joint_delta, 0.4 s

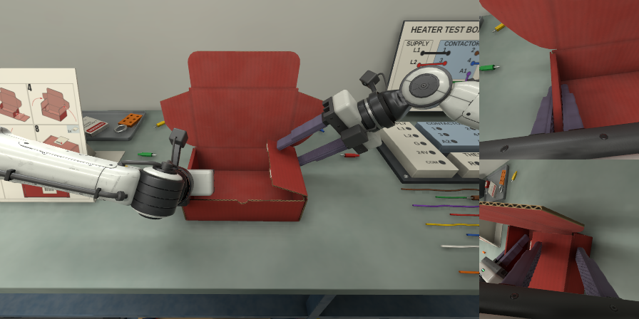R joints 85 53 -84 94 112 -55 40, 550 -124 99, 24 66 -71, -1 -73 -68, 63. L joints 99 31 -120 118 32 -71 108, 552 115 20, 76 -1 -65, 0 -100 1, 10. Torso joints 359. Base. Head 0 42. Camera 149 -1 435, 75 0 -67, 0 -100 0

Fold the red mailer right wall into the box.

R572471424552364509634493 L467489479485436486535499 T498 B500500500
